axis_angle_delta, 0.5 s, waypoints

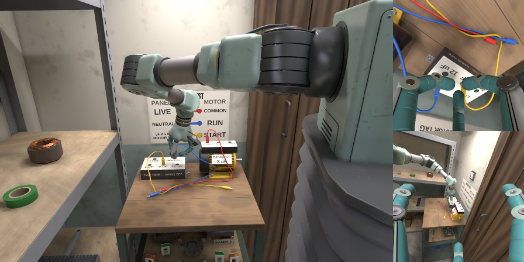R 449 -156 519, 3 100 -9, 95 -6 -29, 142, tips 0 -82 147, 71 41 147, -71 41 147. L 446 562 115, 8 24 -97, -100 7 -6, 13, tips 0 14 132, 13 -7 132, -13 -7 132. Base. Camera -415 251 558, 91 24 -35, 25 -97 -2

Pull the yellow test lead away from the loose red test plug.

right position: 0.0 0.0 0.0
left position: -6.1 -1.2 -6.5; rotation: -0.11 0.79 -0.60 39.8; gripper: 1.4; thumb: 0.0 0.0 0.0; index: 0.0 0.0 0.0; middle: 0.0 0.0 0.0
base: 0.0 0.0 0.0
